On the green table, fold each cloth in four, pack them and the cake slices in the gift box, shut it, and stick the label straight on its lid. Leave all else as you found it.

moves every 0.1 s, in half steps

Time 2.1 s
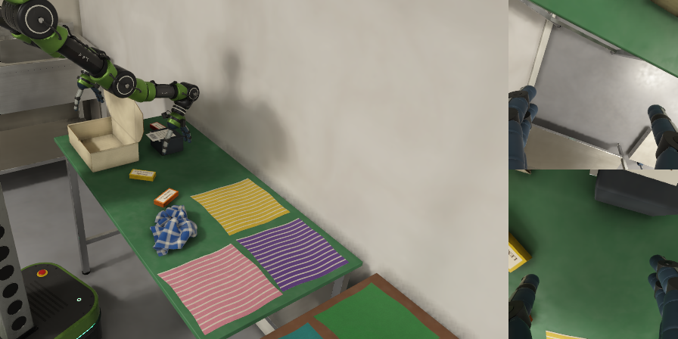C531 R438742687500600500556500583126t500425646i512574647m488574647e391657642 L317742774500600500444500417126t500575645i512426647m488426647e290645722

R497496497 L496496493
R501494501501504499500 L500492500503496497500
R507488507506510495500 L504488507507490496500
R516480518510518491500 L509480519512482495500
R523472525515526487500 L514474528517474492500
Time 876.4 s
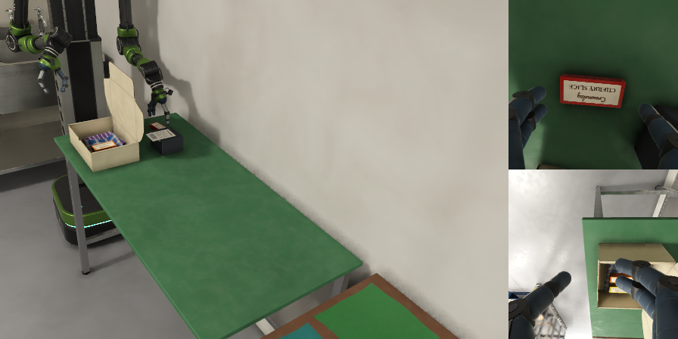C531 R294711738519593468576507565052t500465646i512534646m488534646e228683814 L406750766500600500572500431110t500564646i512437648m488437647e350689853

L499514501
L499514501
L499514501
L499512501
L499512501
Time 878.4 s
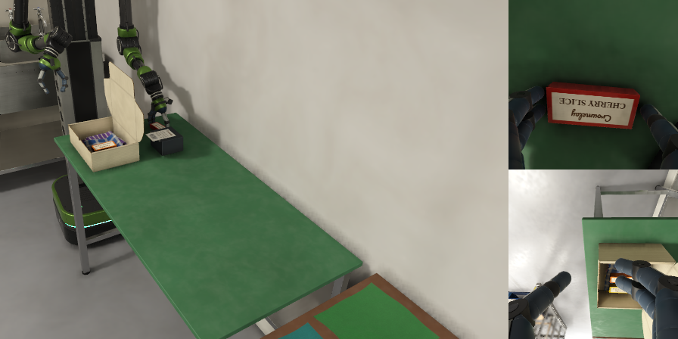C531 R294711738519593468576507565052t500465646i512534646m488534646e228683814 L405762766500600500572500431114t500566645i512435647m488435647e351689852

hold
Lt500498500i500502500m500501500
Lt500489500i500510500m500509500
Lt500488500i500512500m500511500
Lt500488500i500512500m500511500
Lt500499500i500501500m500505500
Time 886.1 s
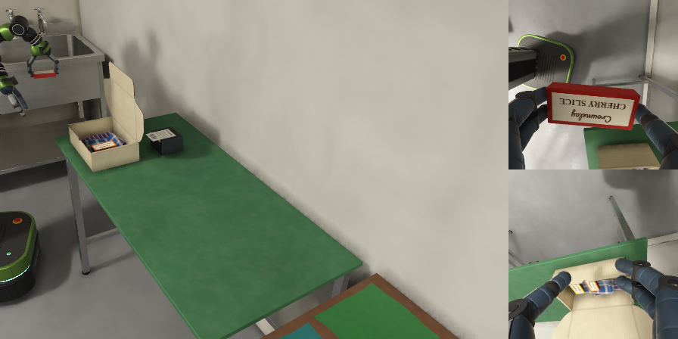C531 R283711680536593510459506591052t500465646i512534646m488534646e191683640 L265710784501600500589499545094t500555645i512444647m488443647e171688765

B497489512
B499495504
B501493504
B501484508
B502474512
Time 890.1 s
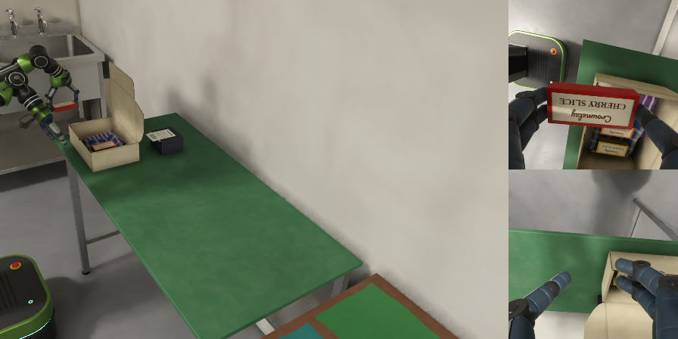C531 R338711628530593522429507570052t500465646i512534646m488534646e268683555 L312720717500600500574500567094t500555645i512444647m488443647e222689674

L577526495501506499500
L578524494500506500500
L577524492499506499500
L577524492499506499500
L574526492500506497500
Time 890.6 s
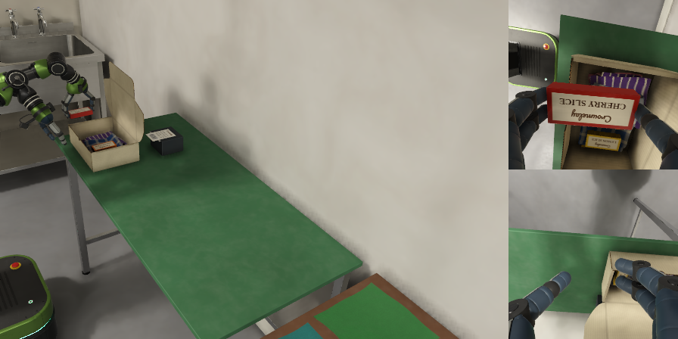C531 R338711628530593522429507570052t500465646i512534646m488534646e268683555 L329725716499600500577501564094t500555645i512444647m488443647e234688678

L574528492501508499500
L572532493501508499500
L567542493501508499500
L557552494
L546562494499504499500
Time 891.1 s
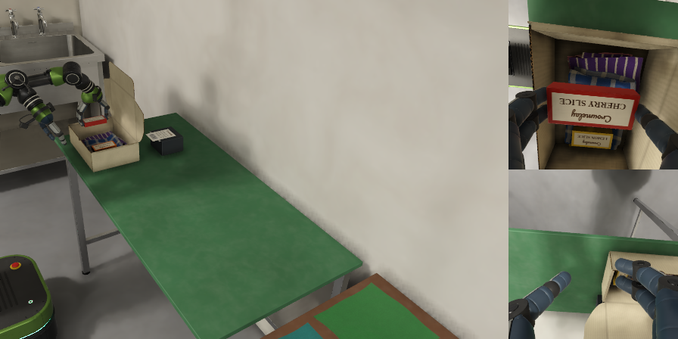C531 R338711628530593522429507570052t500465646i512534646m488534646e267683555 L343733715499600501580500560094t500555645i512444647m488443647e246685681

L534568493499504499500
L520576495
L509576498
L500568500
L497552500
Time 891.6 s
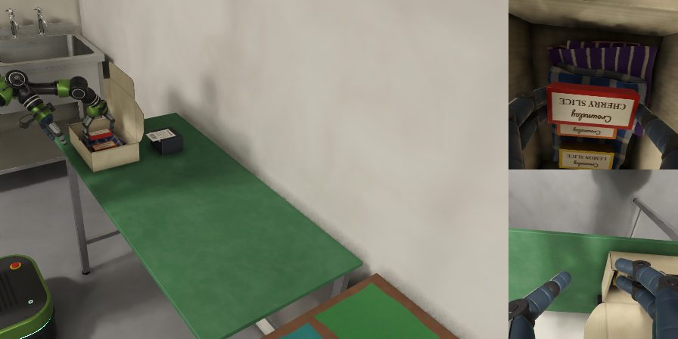C531 R338711628530593522429507570052t500465646i512534646m488534646e267683555 L348749714499600500581501559094t500555645i512444647m488443647e251683682

L497530500
hold
Li500513501m500513501
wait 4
L497498500
hold
hold
L499500501
L499502501
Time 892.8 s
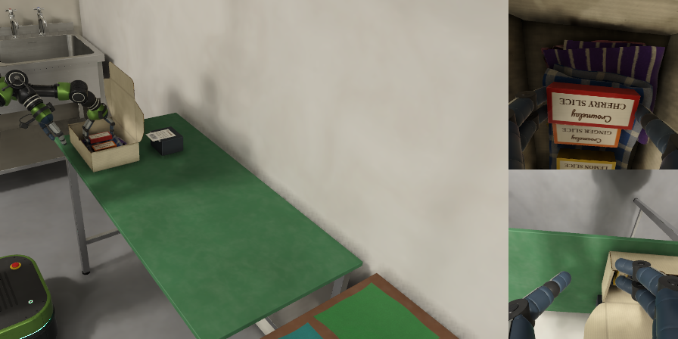C531 R338711628530593522429507570052t500465646i512534646m488534646e267683555 L347753714500600500581500559094t500555645i512444647m488443647e251683682

L499504501
L496508501
L496510501
L496512501
L497512500t500485501m500512501
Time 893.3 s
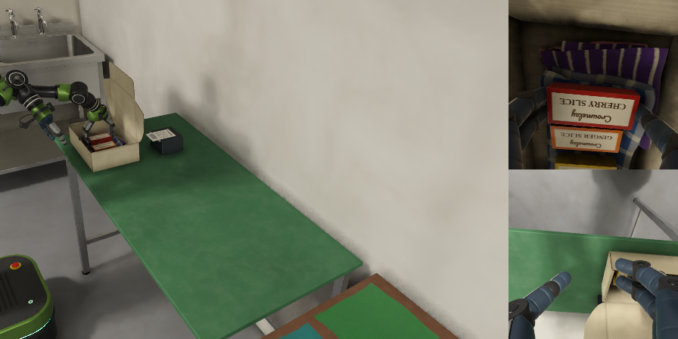C531 R338711628530593522429507570052t500465646i512534646m488534646e267683555 L347755715500600500581500559094t500555645i512444647m488443647e251683682

L497512500
L497512500
L497512500
L497510500
L497508500
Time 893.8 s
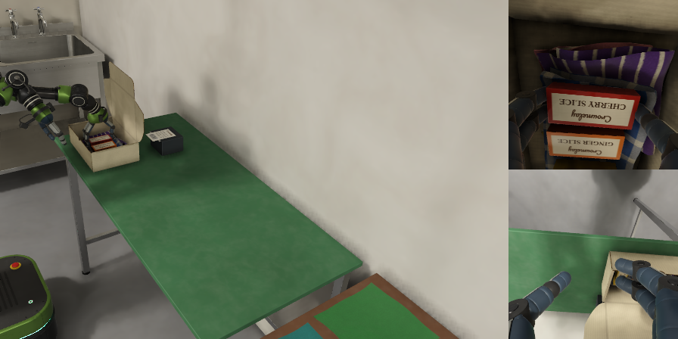C531 R338711628530593522429507570052t500465646i512534646m488534646e267683555 L347757715500600500581500559094t500555645i512443647m488443647e251683682

L497508500
L497498500
hold
L497494500
hold
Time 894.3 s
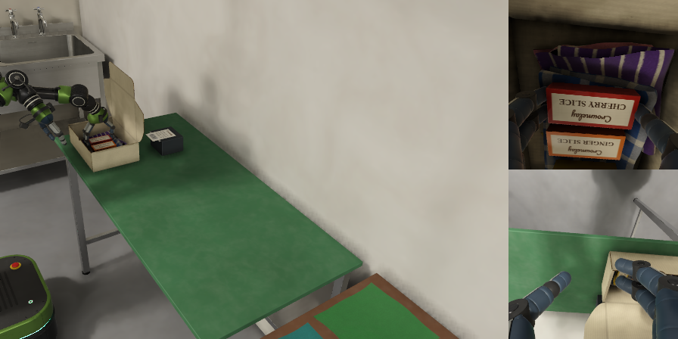C531 R338711628530593522429507570052t500465646i512534646m488534646e267683555 L347757715500600500581500559094t500555645i512443647m488443647e251683682

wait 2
Lm500511501
Lt500492501i500508501m500507501
Lt500502501i500500501m500500501
Lt500507500i500496500m500496500
Lt500507500i500495500m500496500
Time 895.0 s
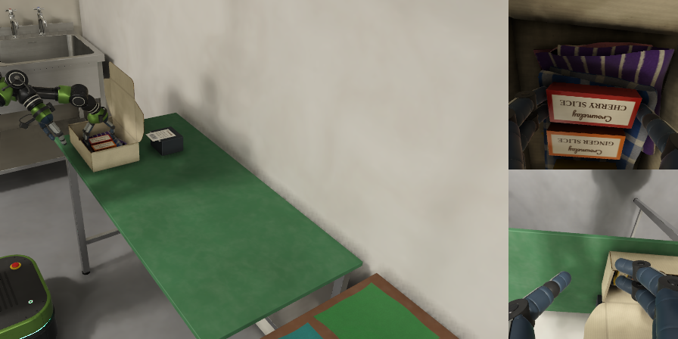C531 R338711628530593522429507570052t500465646i512534646m488534646e267683555 L347757715500600500581500559101t500559646i512441647m488441647e251683682

Lt500506499
Lt500502500i500498500
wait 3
L497496500
L497490500t500497500i500502500m500501500
L497480500t500493501i500505501m500504501
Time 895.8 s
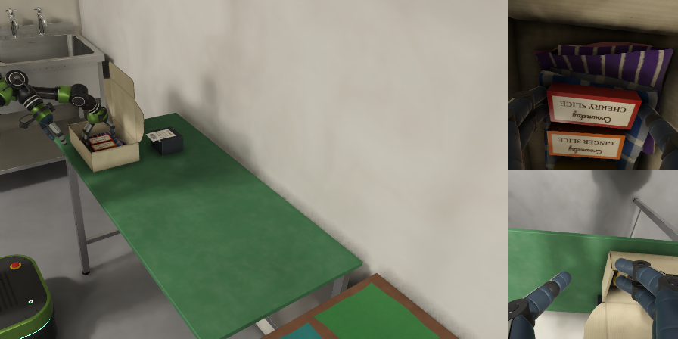C531 R338711628530593522429507570052t500465646i512534646m488534646e267683555 L347757715500600500581500559106t500562646i512439647m488439647e251683682

L497468500t500500499i500501500m500500499
L499458499t500502500i500499500
L499454499m500498499
L497454497500502500500t500502500
L496462498
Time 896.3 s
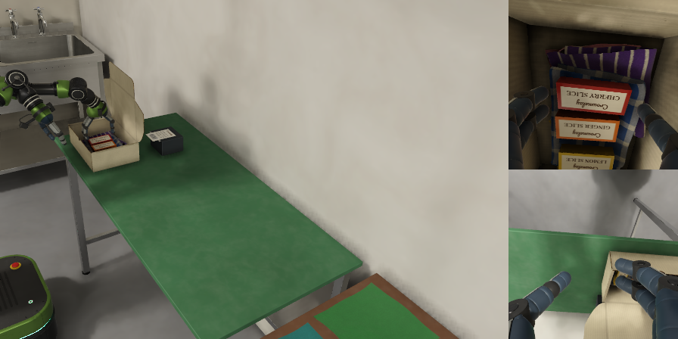C531 R338711628530593522429507570052t500465646i512534646m488534646e267683555 L347749715500600500581500559105t500562646i512440647m488440646e250683682

L497470500
L497482500
hold
hold
hold
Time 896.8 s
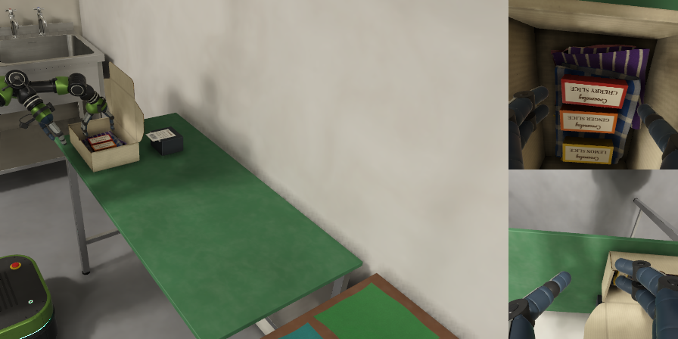C531 R338711628530593522429507570052t500465646i512534646m488534646e267683555 L347745715500600500581500558106t500562646i512440647m488440646e249684682

R507496505503494500500t500494500i500506500m500506500 L497490500t500494500i500505500m500506500
R519492509506486500500i500507500m500507500 L497478500t500488500i500511500m500512500
R542484519508478500500 L496456501t500488500m500512500
R560478527511472498500t500497500 L493440504t500488500i500511500m500512500
R574474530513468499500 L490428507497498497500t500489500i500511500m500505500
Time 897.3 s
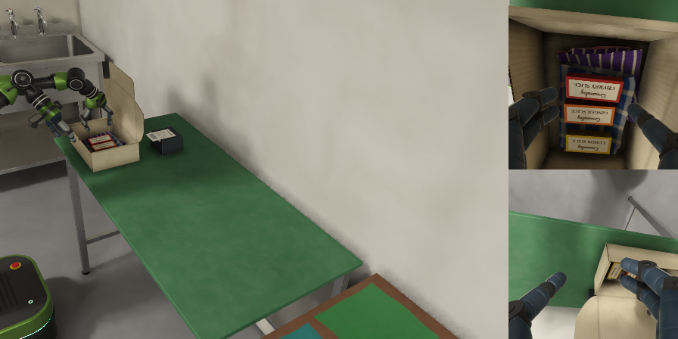C531 R345709631526592530420503560064t500459646i512540646m488540646e265684560 L346738715500600500581500558078t500548646i512452647m488453646e249684682

R578474532514466498500t500499500 L485426511495498494500t500495500m500505500
R578474529514466498500 L476426522489494488500t500496500i500504500m500505500
R577476528513466496500 L469426534484492485500m500503500
R574476525513468496500 L460430545481492482500t500493499i500504499m500505500
R571476524513470496500 L454430553481492482500t500498500i500502500m500502500
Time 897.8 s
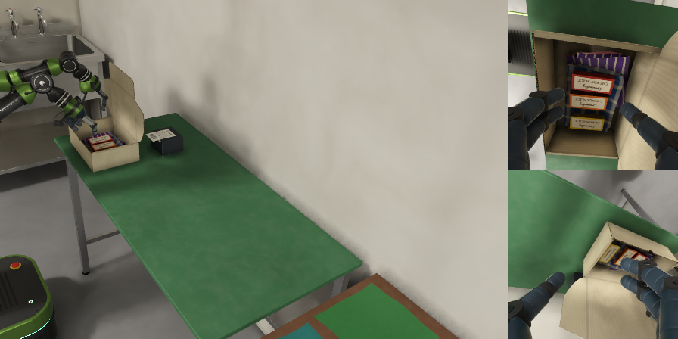C531 R362704638517588545408498539065t500458646i512540646m488540646e269688574 L341722721510599491578498562064t500540645i512459647m488459646e244685683

R568478524511472498500 L451434559482492484500t500493500i500506500m500506500
R568478524511472498500 L449436560482492484500t500502500i500499500m500500501
R568480527511472498500 L451438561481492482500i500499500m500499500
R569480529511470498500 L451442561481492482500t500504500m500498500
R568478533513470499500 L452444566480492481500
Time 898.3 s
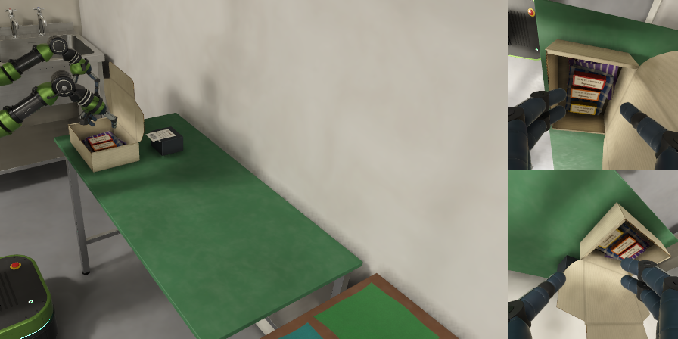C531 R375700644508584554402497520065t500458646i512540646m488540646e282689584 L332710733523595480575497567064t500541645i512460647m488460647e238686687

R566478534513468499500 L454446569478492482500
R565478535513468499500 L460448575480492481500
R563480537513468499500 L465450578481492482500
R563480537514468498500 L474454581480490481500
R561482537514466498500 L479460578480490481500
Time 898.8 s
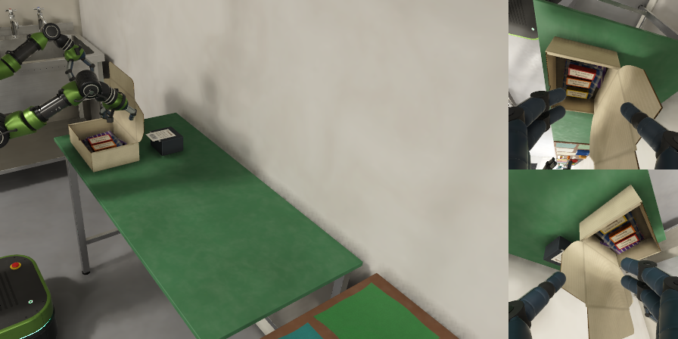C531 R390696653493578562400496493065t500458646i512540646m488540646e300688590 L324699750539586466569497572065t500541645i512460647m488460647e238685695

R561486537514466498500 L493470569478490479500
R561490540514466498500 L507480558480492481500
R562498547513468499500 L529490552481492482500
R561504552511472498500 L544496552482492484500
R550508549510478499500 L549502545485492487500
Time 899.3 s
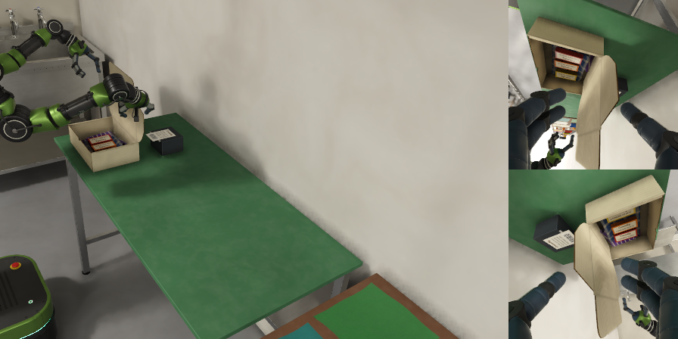C531 R403695663478572565405499470065t500458646i512540646m488540646e319682595 L329696762551574457564499576065t500541645i512460647m488460647e241681705

R534510540507484499500 L542504537489494488500
R516506523 L526504522
L511500509
L500498500
hold
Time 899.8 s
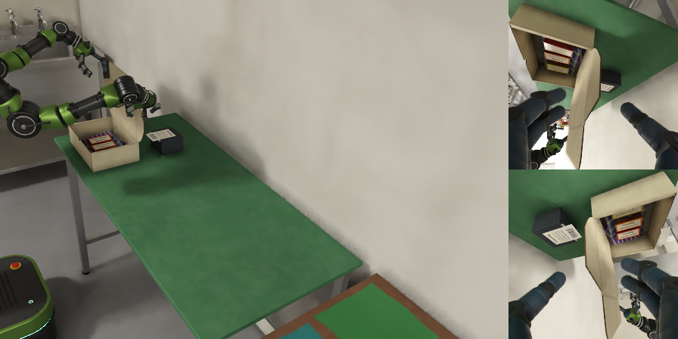C531 R406696667475571566407500464065t500458646i512540646m488540646e324679598 L334696766555571456563500578065t500541645i512460647m488460647e243679709

hold
hold
hold
hold
hold
hold
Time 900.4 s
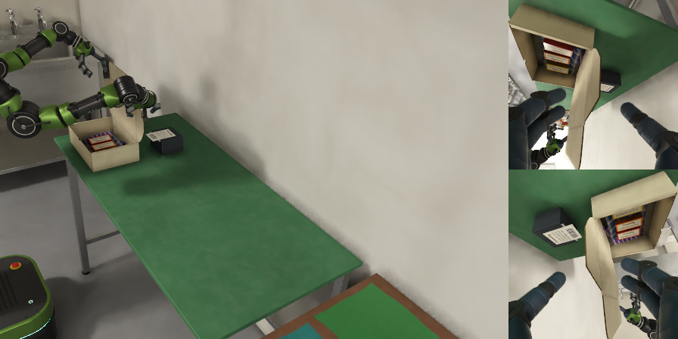C531 R407696667475571566406500465065t500458646i512540646m488540646e324679598 L334696766555571456563499578065t500541645i512460647m488460647e243679709

R494498497 L496498496
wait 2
R497498500
hold
L499498499
hold
R497500500 L500500497
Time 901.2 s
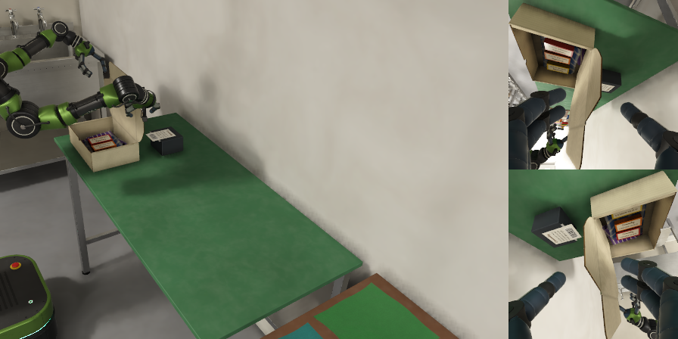C531 R406696667475571566406500465065t500458646i512540646m488540646e324679598 L334696766555571456563499578065t500541645i512460647m488460647e243679709

R497504503 L502504496
R495508507 L506506495
R495510507 L506508495
R494510508 L507508493
R495508507 L506508495
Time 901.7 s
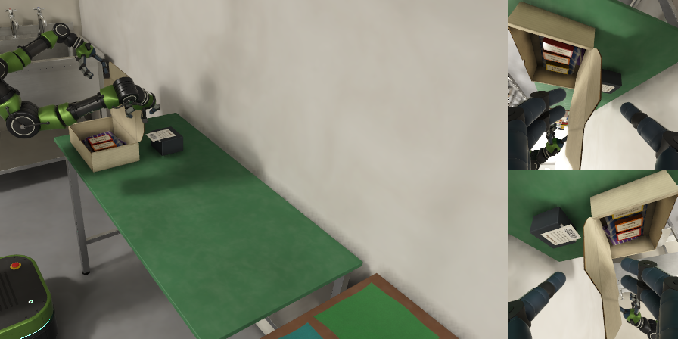C531 R406698668475571566407500465065t500458646i512540646m488540646e324680598 L335698765555571456563500578065t500541645i512460647m488460647e244679708

R495508510 L507510493
R497508508 L507508493
R494508508501498499500 L506510492
R495510507 L506508492
R494510508 L506510492499500501500
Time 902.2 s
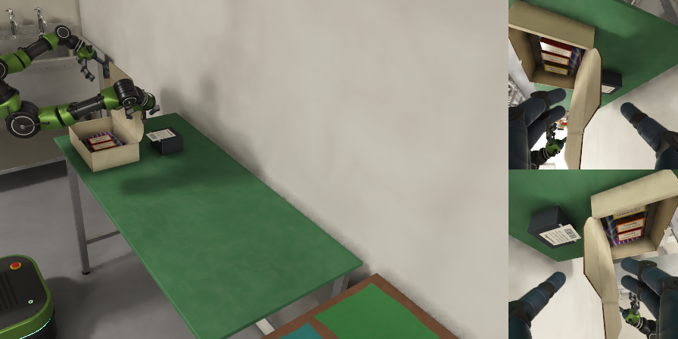C531 R405700671475571566407500464065t500458646i512540646m488540646e323680598 L337700764555571456563500578065t500541645i512460647m488460647e244679707

R495508510 L507508493
R495508510 L507508493
R494508508 L506508495
R494508508 L506508495
R494508508 L505508493
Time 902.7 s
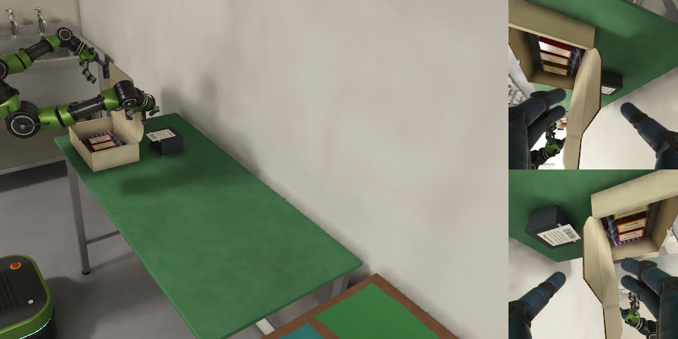C531 R404702673474571566407500464065t500458646i512540646m488540646e322680599 L339702763555571455563500578065t500541645i512460647m488460647e245679707

R495510507 L506508492
R495510507 L506510492
R495510507 L507510493
R495508510 L507508493
R495508510 L506508492
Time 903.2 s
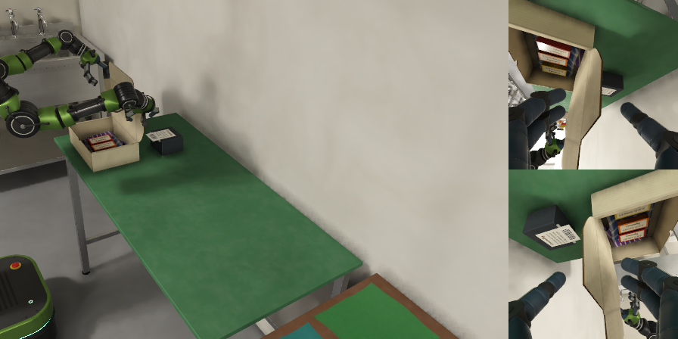C531 R404705675474571566407500464065t500458646i512540646m488540646e322680599 L341705762555571455563500578065t500541645i512460647m488460647e245679706

R494508508 L506508492
R494508508 L506508492
R494510508 L506508492
R494510508 L506508492
R494510508 L506510492
